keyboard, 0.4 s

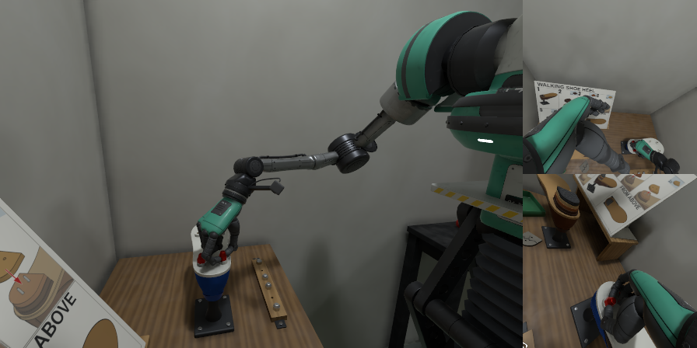R -81 326 504, 1 100 1, -63 1 -77, 5, tips 18 33 106, 19 61 108, 7 44 69, -10 40 61, -21 40 55. L -38 -151 229, -13 68 72, 85 -29 43, 96, tips 15 12 123, 21 -106 124, 4 -106 125, -13 -107 122, -28 -104 102. Base. Camera 494, 1 24 97, 100 -2 0

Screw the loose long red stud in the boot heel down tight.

R> d1 r1 e8 thumb -1 -7 3 index -1 10 4 middle 0 0 2 ring 0 0 2
